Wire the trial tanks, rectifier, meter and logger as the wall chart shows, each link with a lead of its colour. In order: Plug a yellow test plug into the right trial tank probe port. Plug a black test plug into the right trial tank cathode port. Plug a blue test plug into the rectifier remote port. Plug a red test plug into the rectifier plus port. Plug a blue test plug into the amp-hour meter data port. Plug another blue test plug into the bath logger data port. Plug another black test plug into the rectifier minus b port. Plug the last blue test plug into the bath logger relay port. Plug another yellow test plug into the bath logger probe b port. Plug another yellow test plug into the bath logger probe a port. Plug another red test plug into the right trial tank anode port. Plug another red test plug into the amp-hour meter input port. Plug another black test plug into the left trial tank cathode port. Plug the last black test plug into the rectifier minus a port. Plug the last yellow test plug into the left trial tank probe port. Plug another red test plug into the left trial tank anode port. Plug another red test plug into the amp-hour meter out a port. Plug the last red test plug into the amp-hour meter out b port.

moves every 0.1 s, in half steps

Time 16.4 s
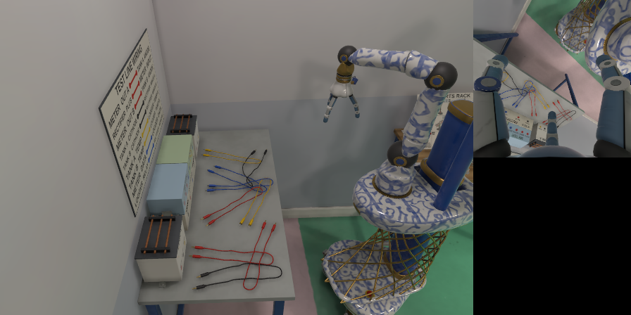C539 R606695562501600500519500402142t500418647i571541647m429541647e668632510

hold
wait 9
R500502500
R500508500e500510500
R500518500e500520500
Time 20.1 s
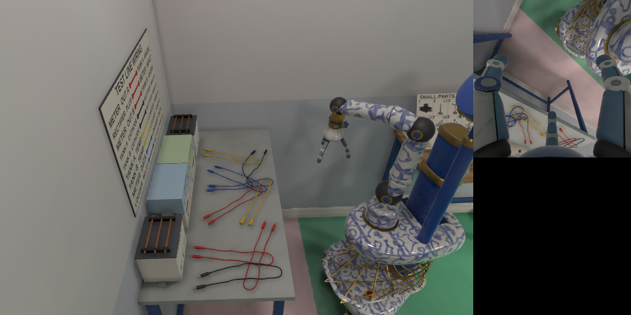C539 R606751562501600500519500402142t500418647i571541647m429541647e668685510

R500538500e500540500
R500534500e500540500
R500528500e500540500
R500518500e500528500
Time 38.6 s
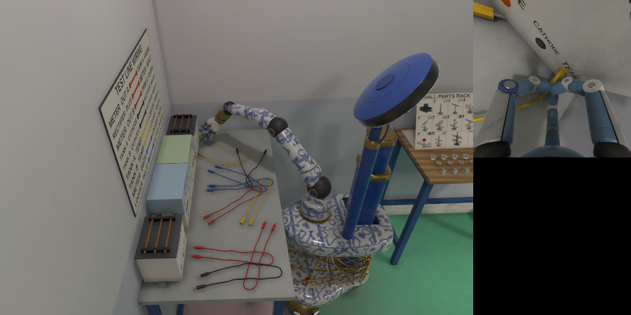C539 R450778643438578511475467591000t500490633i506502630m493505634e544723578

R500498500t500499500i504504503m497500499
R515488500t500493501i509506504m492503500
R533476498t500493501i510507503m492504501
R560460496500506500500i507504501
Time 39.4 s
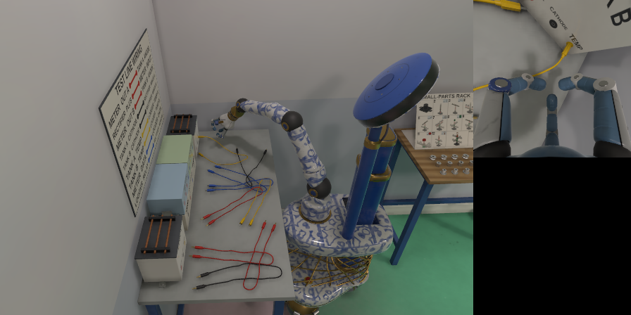C539 R471768638443578524496468595023t500481633i517510633m483510632e559706562

R575500451496556495500
R572502450496556495500
R570504450496558493500
R570504450496558493500
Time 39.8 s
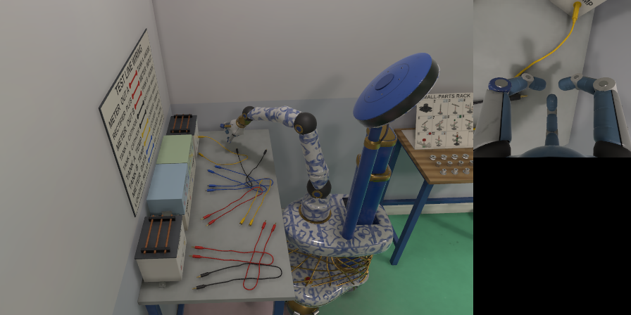C539 R488769628459581543535470589023t500481633i517510633m483510632e570698546

R571504452494558496500
R573504452494560496500
R573504452496560495500
R573502452497558497500
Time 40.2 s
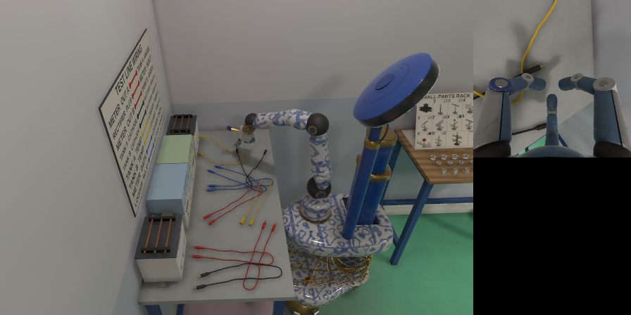C539 R505770617482583553569472567023t500481633i517510633m483510632e581696540

R573502452495558497500
R572504450495560497500
R571506452495558497500
R566512462495550497500
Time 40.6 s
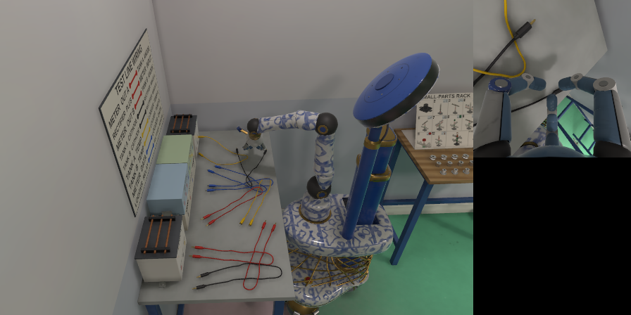C539 R520771608503585553589474537023t500481633i517510633m483510632e588695540

R554518472496542499500
R537520486497530499500
R522516497497518499500
R511510501
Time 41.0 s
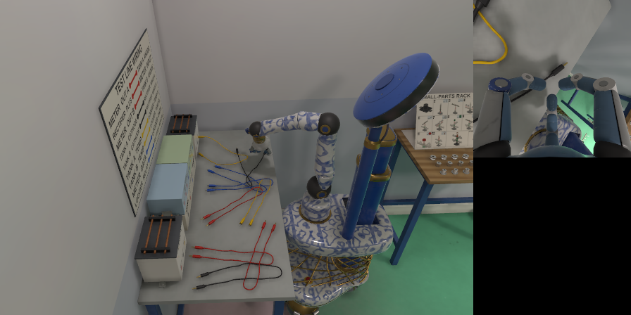C539 R531775603517586548596475511023t500481633i517510633m483510632e590695540

hold
R500500500
hold
hold
R501506508
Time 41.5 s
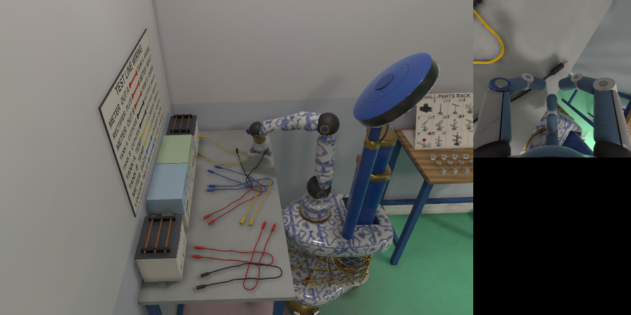C539 R532775603518586548596474511023t500481633i517510633m483510632e589695540

R499516517500502500500
R499524523500504500500
R502528527
R506528519
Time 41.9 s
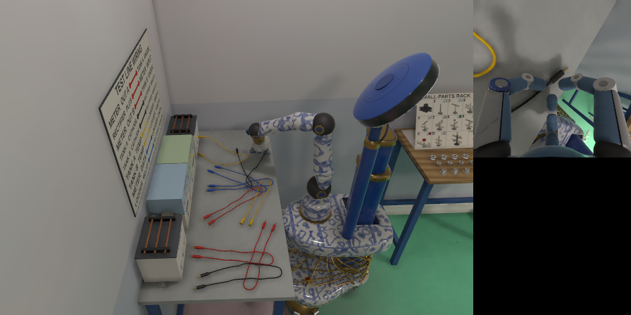C539 R532780608519586547596474509023t500481633i517510633m483510632e584695540

R509522510
R507512502
R502504499
hold
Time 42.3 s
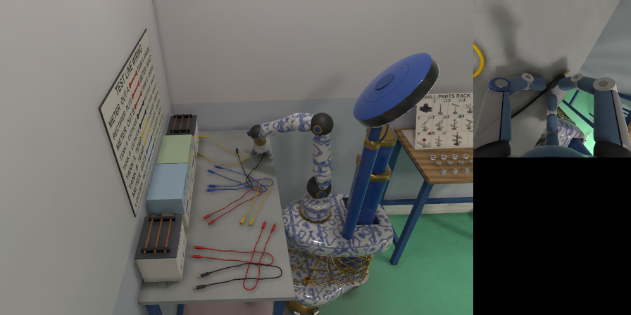C539 R533784609518586548596474509023t500481633i517510633m483510632e584695540

hold
R500500500500502500500
R501502502
R503506501
R504506501
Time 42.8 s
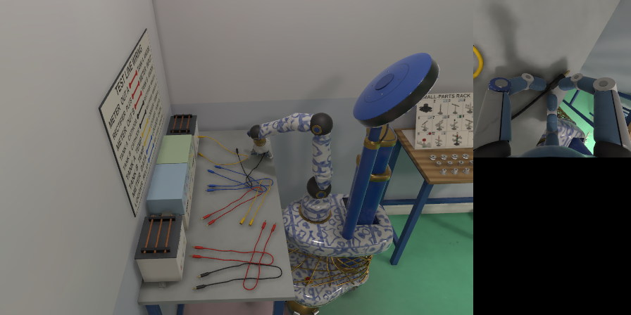C539 R533784609519586547596474508023t500481633i517510633m483510632e583695540

R504506501
R504508499
R504508499
R500498500
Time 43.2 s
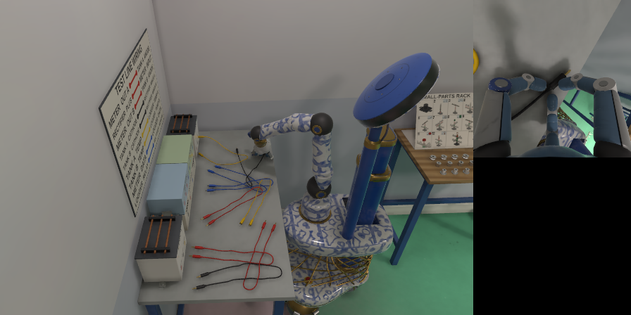C539 R534785609519586547596475508022t500482632i517510633m484509632e583695540

R498498501m499500501
hold
hold
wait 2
Rt500504500i496498500m503498500
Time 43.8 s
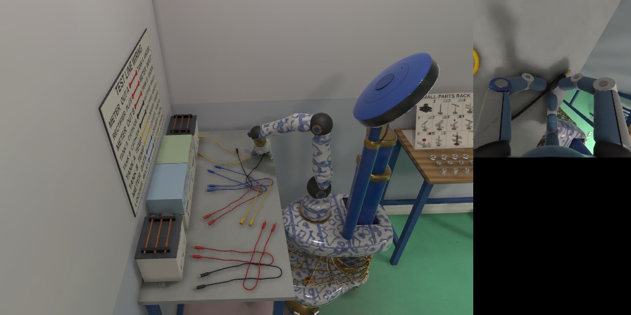C539 R534785609519586547596474508022t500481633i517510633m483510632e583695540

Rt500505500m504498500
Rt500505500i496497500m504498500
Rt500504500i495497500m504498500
Rt500504500m504498500
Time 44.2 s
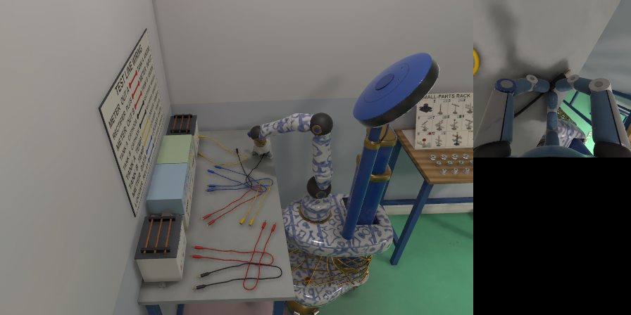C539 R534785609519586547596474508011t500487633i512507633m488507633e583695540

Rt500504500i500500499m504497500
R500502500t500499500i501501500m504497500
Rm504497500
Rt500502499i497498499m502499498
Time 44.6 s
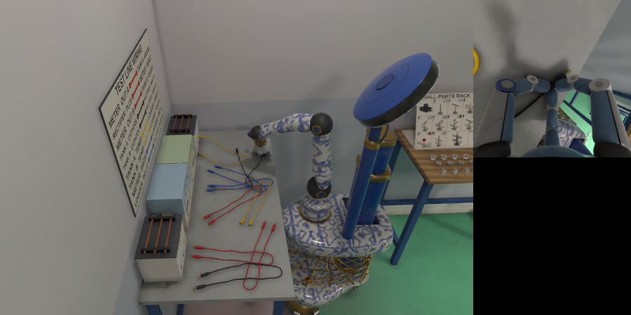C539 R534785609519586547596474508008t500487633i513507632m492505633e583695540

Rt500505497i494497497m504498496
hold
R500502500t500505497i495497497
R500504500m505497496
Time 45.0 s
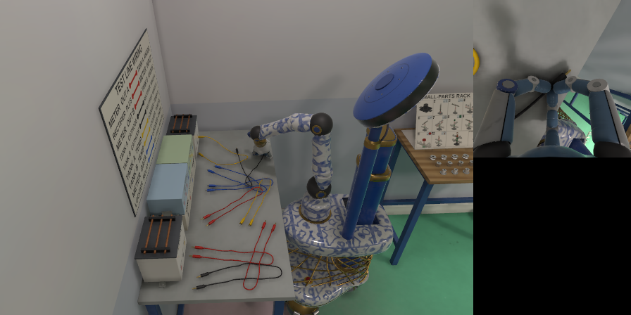C539 R534785609519586548596474508005t500489632i509505629m492506633e583695540

R500504500t500505497i496497498m506496495
Rt500506497
Rt500506496i495497498m507495494
R501498502t500506496m508494494
R500492500t500507496i495497498m508494493
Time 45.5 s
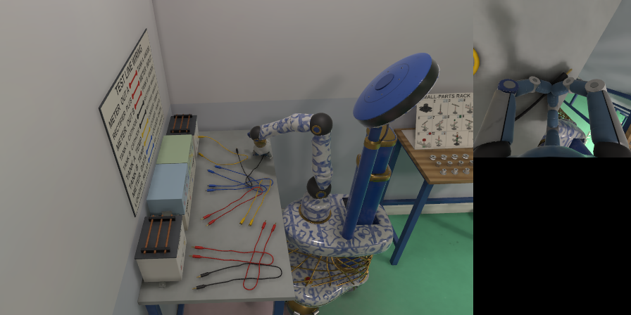C539 R534785609519586547596474508002t500491632i506504628m492506632e583695540

R500486500t500506496i497498499m507494494
R500478500
R500474500
R500474500
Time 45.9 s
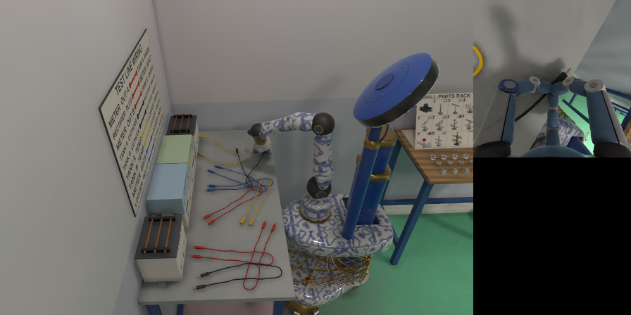C539 R534781609519586547596474508001t500491632i506503629m492506633e585695540

R500478500
R500488500
hold
hold
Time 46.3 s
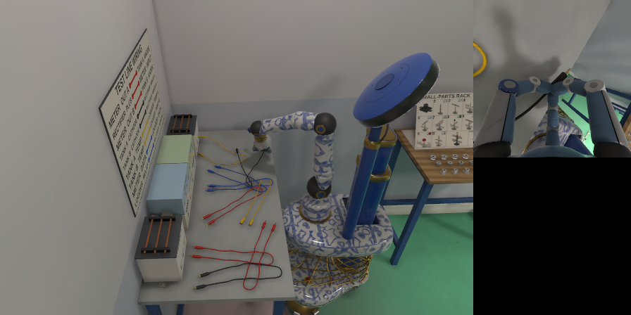C539 R534778609519586547596474508001t500491632i506503629m492506633e586695540

R498482492502498499500
R496462482504496499500t500507495i495497497m509493492
R496442461507492496500t500508495
R492426442509486495500t500509494i494496496m511492491
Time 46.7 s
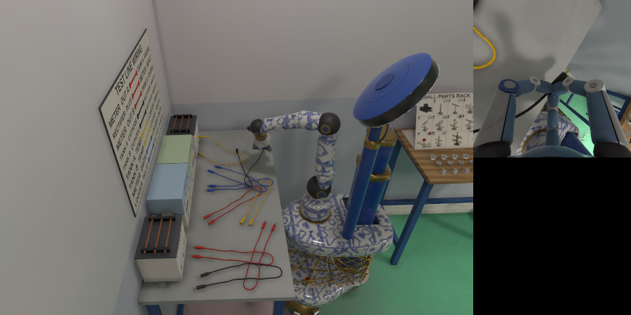C539 R533770605518584551596473511001t500491632i506503629m492506633e592695540

R488422428511484496500t500510493i492496494m512491489
R488426422513484496500t500511492i491495493m514490488
R486426418515482495500
R486426418513482496500
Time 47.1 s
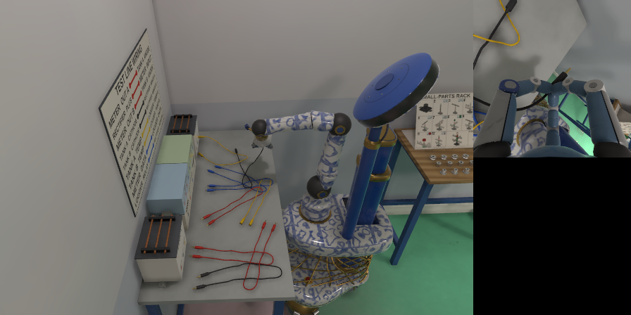C539 R530753588512578562593469521001t500492632i506503629m493507633e602696539

R486428418513482496500
R486428418513482496500
R486426418513480496500
R487426420512476498500
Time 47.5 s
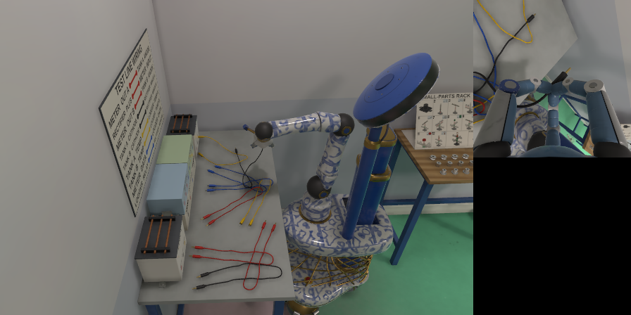C539 R527736570503571571588465531000t500492632i506503629m493507633e605696539

R488426424508468499500
R490424430504460499500
R490424436499454498500e514504517
R489426439497450499500
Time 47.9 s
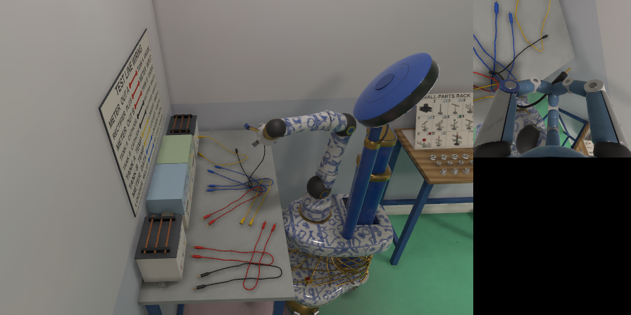C539 R525722556486568572578463550000t500492632i506503629m493507633e607697541

R488426443497446499500
R490424442497446499500
R491422444500448500500
R491420444503450501500
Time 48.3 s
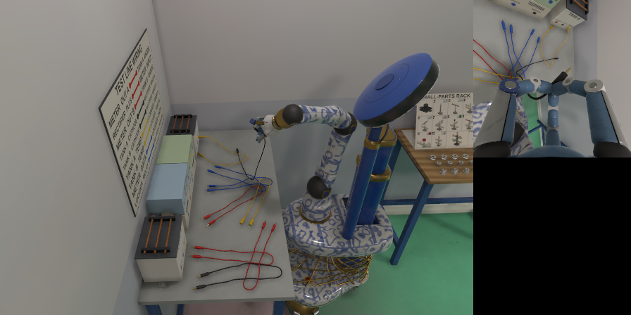C539 R521703541457570557547464580000t500492632i506503629m493507633e608697543

R491416446503452503500
R491414446504454505500
R490412449505456509500
R491408452506458513500
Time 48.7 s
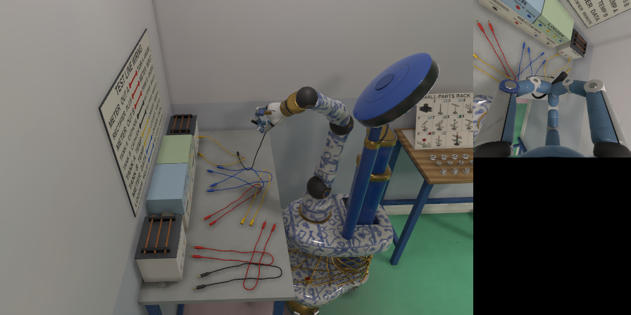C539 R519686530439567542521463590000t500492632i506503629m493507633e604696542

R494404460509464516500
R495400470512474524500
R496396482512486532500
R499394492514494537500
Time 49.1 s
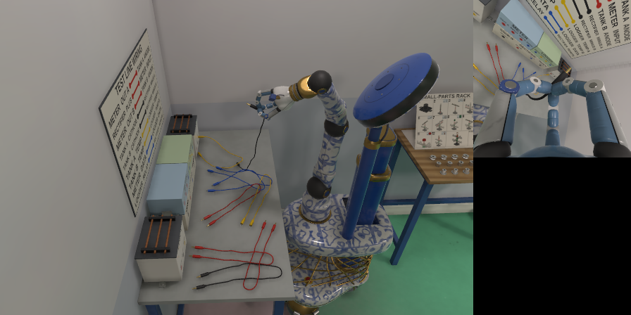C539 R518661522420552530506457590000t500492632i506503629m493506633e597695537

R501396496515498539500
R501396497516500543500
R501398497517500547500
R501402497517500547500
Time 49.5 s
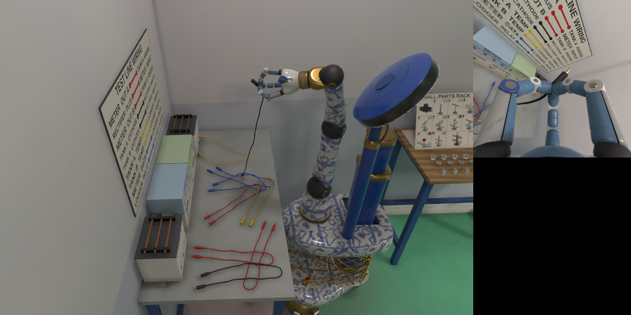C539 R518637521408522533519451585000t500492632i506503629m493506633e595695534

R501412497516500543500
R501426497512500538500e509500514
R501448497509500529500
R499468498505500517500
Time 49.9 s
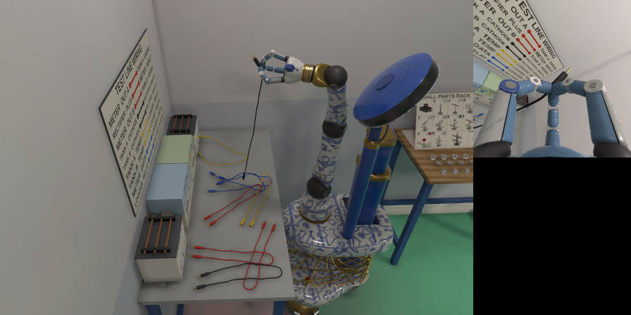C539 R519621521406494533532450581000t500492632i506503629m493506633e596695535

R500484500505502509500
hold
R500498500501500502500
hold
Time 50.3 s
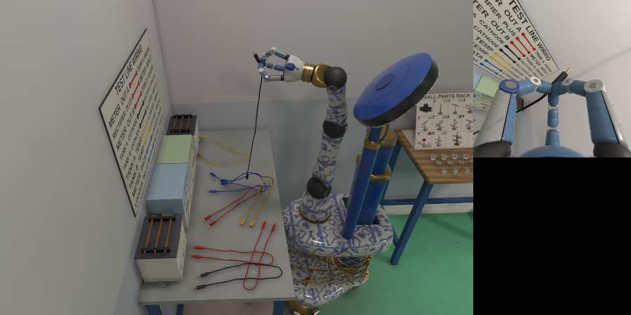C539 R519619521406490534534450579000t500492632i506503629m493506633e596695536

hold
hold
hold
hold
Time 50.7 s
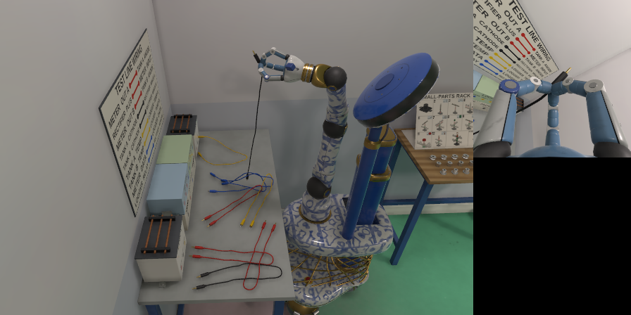C539 R519618521406490534534450579000t500492632i506503629m493506633e596695536

hold
hold
hold
hold
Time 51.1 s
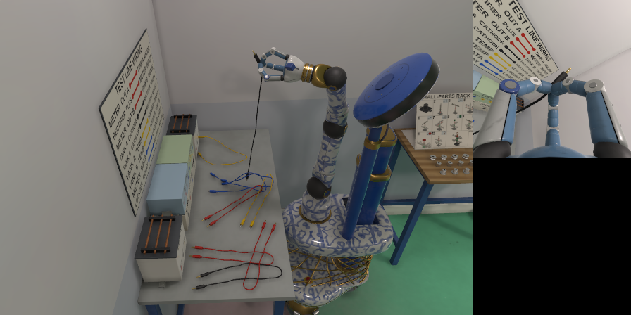C539 R519619521406490534534450579000t500492632i506503629m493506633e596695536

hold
hold
hold
hold
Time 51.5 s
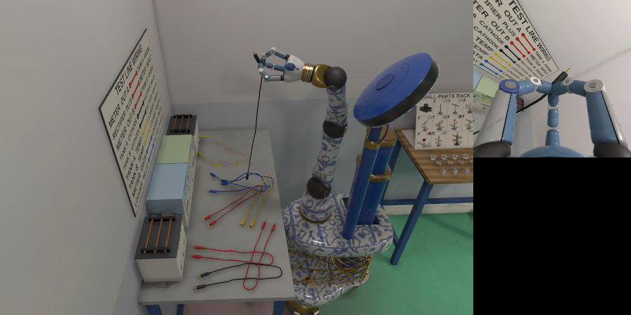C539 R518619521406490534534450579000t500492632i506503629m493506633e596695536

hold
hold
hold
hold
